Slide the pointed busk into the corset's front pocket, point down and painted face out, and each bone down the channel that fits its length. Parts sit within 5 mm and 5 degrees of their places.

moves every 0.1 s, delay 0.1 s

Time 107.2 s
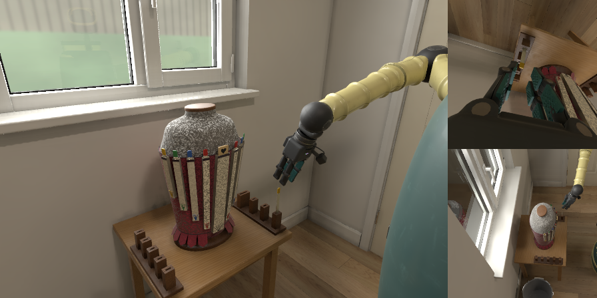C521 R552601452476593529421499438029e671513482

R500503499
hold
hold
R500512501500500500503e497508502
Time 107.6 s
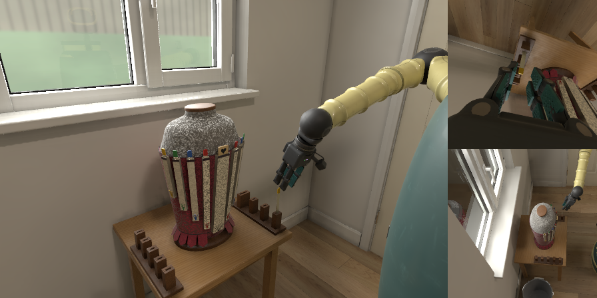C521 R552604452477593529421500438029e670514482

R500524501500500500496e495517505
R500527501
R500521501
R500511500
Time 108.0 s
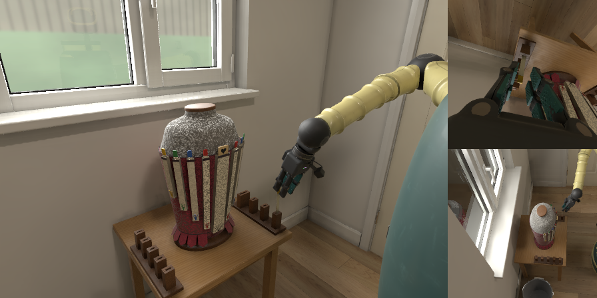C521 R552612452477593529421500438025e668519484

hold
R500500499
R500500499500500500475
hold
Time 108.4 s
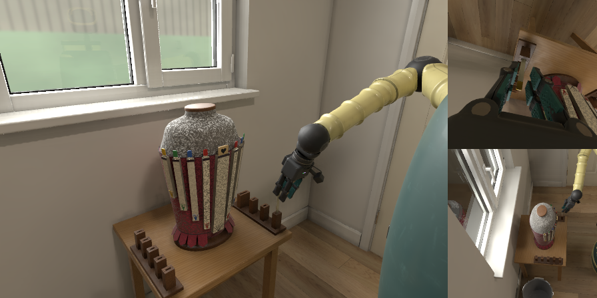C521 R552615452477593529421500438025e667520484

hold
hold
hold
hold
R499486500
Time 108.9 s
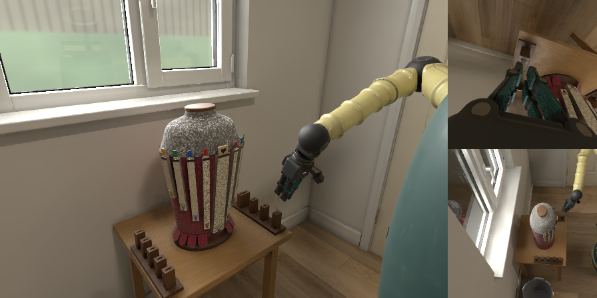C521 R552615452477593529421500438011e667520484

R499471500
R500461499e509481493
R500457500e510481492
R498455502501497500500e512481492
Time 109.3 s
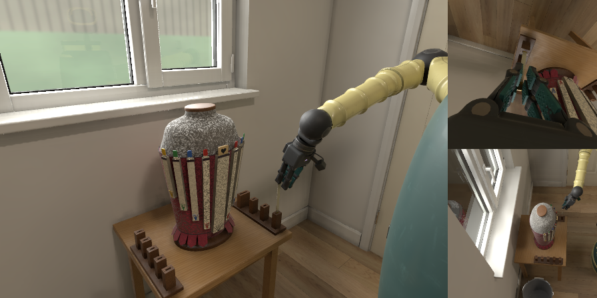C521 R552602452477593529421500438011e670515483

R494455504501493501500e513482491
R491457508500487501500e517487491
R488459511500483502500e518492492
R487459512500482502500e516495494
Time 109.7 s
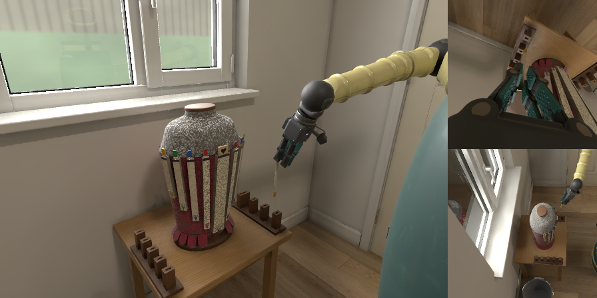C521 R549583455471592526431499427011e677507479

R487461512500482502500
R486461512501481503500
R487461512501481503500
R488460512500482502500e505499498
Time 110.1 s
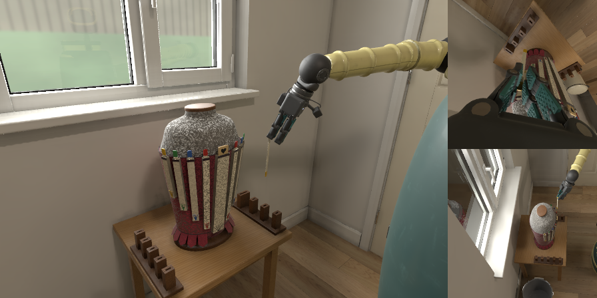C521 R543565460462591517455497411011e682505476

R487461511500482502500e501500500
R487462511501481502500e498498500
R487461512501481503500e496497500
R487460512500482503500e493497501
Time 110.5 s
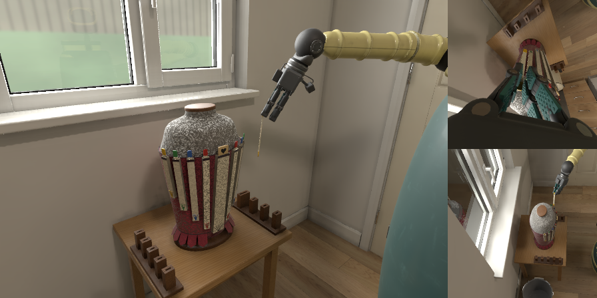C521 R538547465456590505482497402011e683503475

R487461511500482502500e490498503
R487462511501482502500e486498504
R487462511501482502500e484497504
R487463511501481502500e482497504
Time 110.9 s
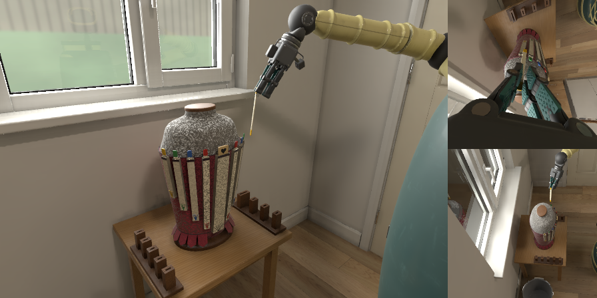C521 R532530471453588493510497401011e678502476

R487469510500482502500
R489491507500488502500
R492513502501494501500
R496516500
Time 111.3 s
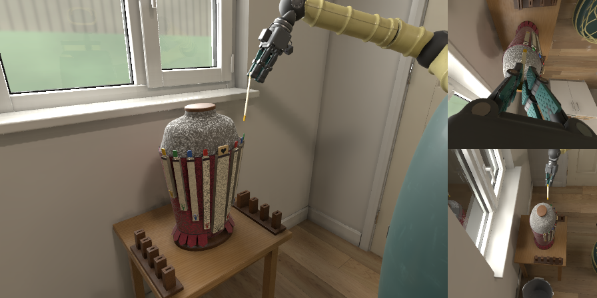C521 R527522474454587482532498405011e670501478

R498509499500499500500
R499504499
hold
R500501500
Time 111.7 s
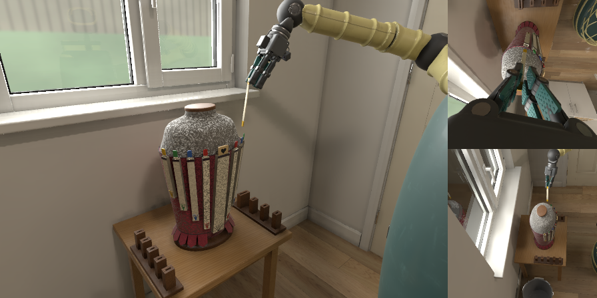C521 R526525474454587482534498406011e670503479

hold
hold
R499510499500501501500
R498521498499501502500
R498524498e503514504
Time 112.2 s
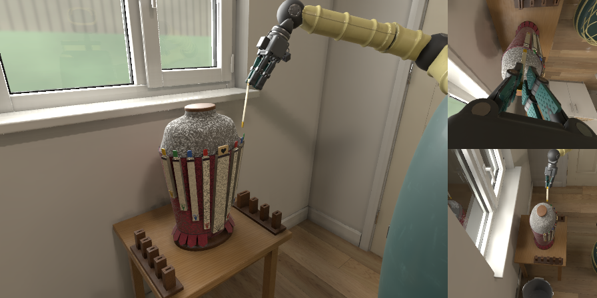C521 R526527474453587482533498406011e670504479

R498523499
R496526498
R495530497
R495539497e498516505
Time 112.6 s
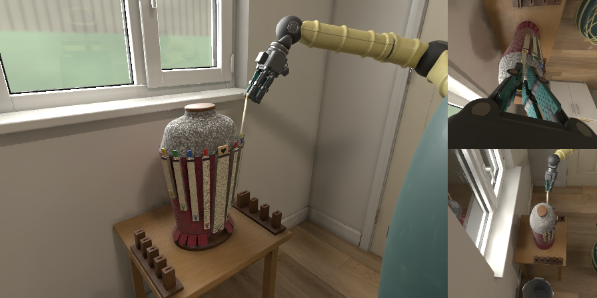C521 R525539474452586481533498406011e671509481

R494548497
R494548498
R495541497
R496531497e498514504
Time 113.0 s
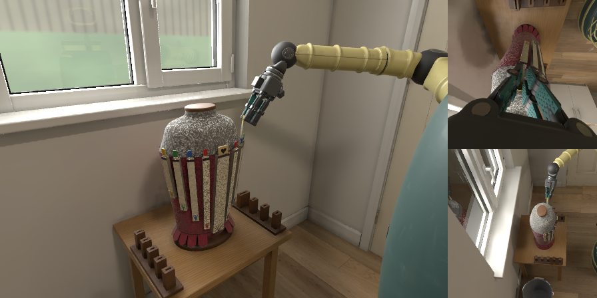C521 R523558473452586481533497406011e670515483

R498521499e498511503
R499510500
hold
hold
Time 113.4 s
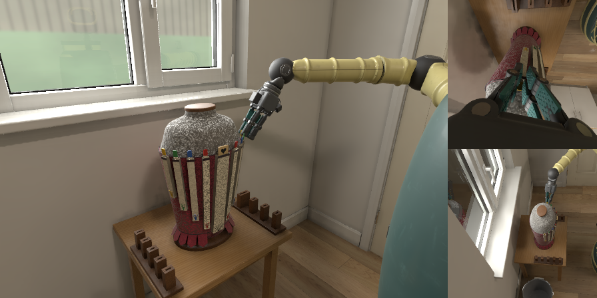C521 R521568472452586481533498406011e669519484

R500500500500500500514
R500500500500500500510
hold
R500499499
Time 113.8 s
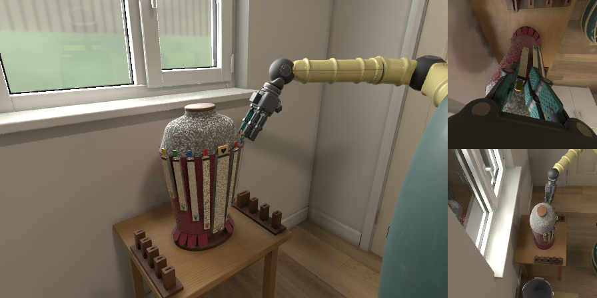C521 R521568472452586481533498406023e670520484

R500497499
R503489501
R507479502500500500507
R514471499
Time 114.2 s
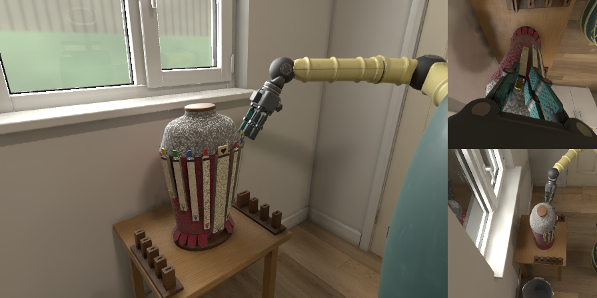C521 R522566472452586481533498406021e670519484

R521467494500500500523e519492493
R528470488e525494491
R533475484500499499520e530496490
R534479482e529499490
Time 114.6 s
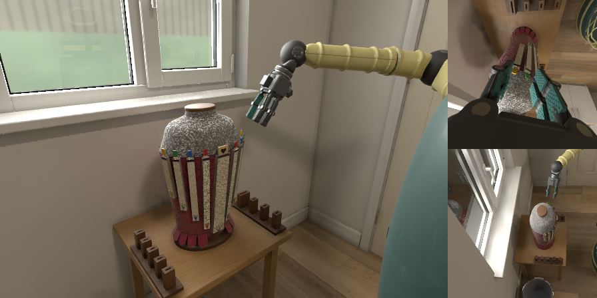C521 R531553470452586482532498405045e679515480

R531480483500500500511e528501490
R525485486
R518490490
R508495495
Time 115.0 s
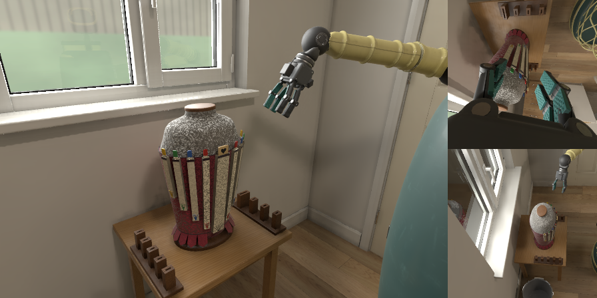C521 R545545463451586482533499405067e691515476

hold
hold
hold
hold
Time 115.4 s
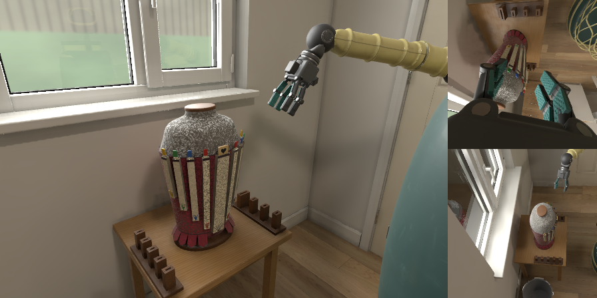C521 R547543462452586482533498406067e693515475

hold
hold
hold
hold
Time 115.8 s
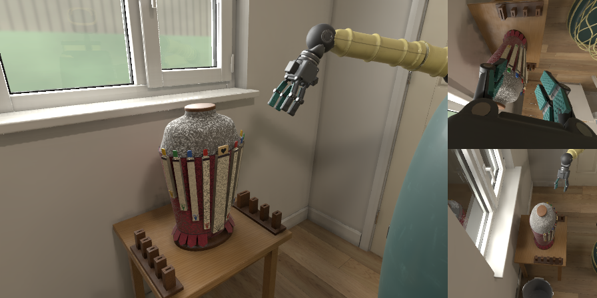C521 R547543462452586481533498406067e693515475

hold
hold
hold
hold
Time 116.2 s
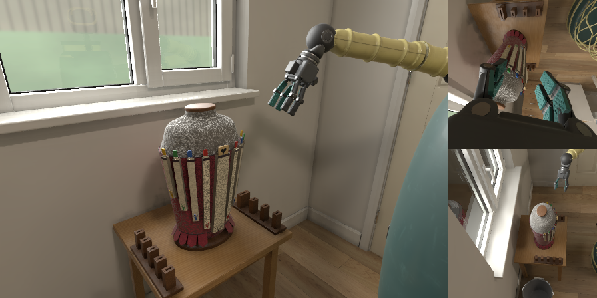C521 R547543462452586481533498406067e693515475

done
